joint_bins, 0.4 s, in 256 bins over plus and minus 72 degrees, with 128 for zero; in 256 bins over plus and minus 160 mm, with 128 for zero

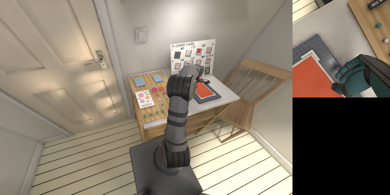R joints 13 32 -38 90 19 49 -152, 406 -382 44, 18 -78 -59, 0 60 -80, 12, tips 13 27 104, 17 51 106, 3 52 106. Torso joints 431. Base. Head -18 50. Camera 13 134 579, 61 -20 -77, -31 -95 0

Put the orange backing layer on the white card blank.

161 156 139 74 141 172 118 36 128 128 128 128 128 128 128 128 128 128 128 128 128 128 128
